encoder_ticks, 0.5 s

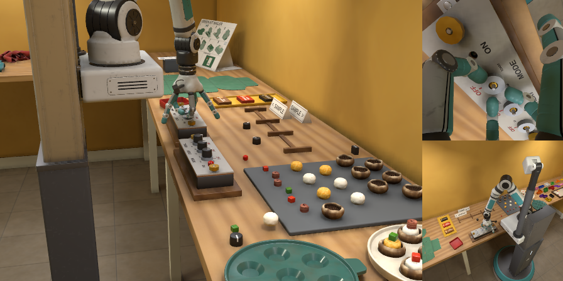R joints -48 32 131 2 17 -45, 309 283 67, -1 0 -100, -2 100 0, 34, tips 0 -25 132, 89 -29 145, 15 20 132, -15 20 132, -96 -32 142. Torso joints 771. Base. Camera -33 -1287 528, 25 91 -32, 96 -26 -1
1500,2417,3536,2070,2241,1540,34,0,-25,132,89,-29,145,15,20,132,-15,20,132,-96,-32,142,771,0,0,2048

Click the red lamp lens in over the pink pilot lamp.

1500,2352,3550,2066,2292,1545,38,0,-27,133,110,-36,132,16,22,132,-15,22,133,-107,-34,135,771,0,0,2048
